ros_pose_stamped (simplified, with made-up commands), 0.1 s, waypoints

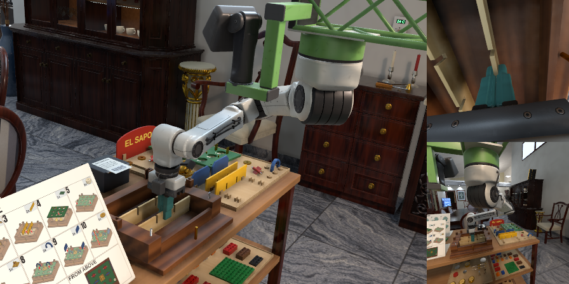R 705 77 59, 0 0 -100, -100 0 0, 5. Base. Camera 1 1022 720, 48 -81 -35, -84 -54 8
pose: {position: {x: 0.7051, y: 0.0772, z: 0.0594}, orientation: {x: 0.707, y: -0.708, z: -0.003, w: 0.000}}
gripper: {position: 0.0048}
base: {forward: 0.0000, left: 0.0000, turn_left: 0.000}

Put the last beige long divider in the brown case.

pose: {position: {x: 0.7052, y: 0.0772, z: 0.0596}, orientation: {x: 0.707, y: -0.707, z: 0.002, w: 0.000}}
gripper: {position: 0.0198}
base: {forward: 0.0001, left: 0.0003, turn_left: 0.000}
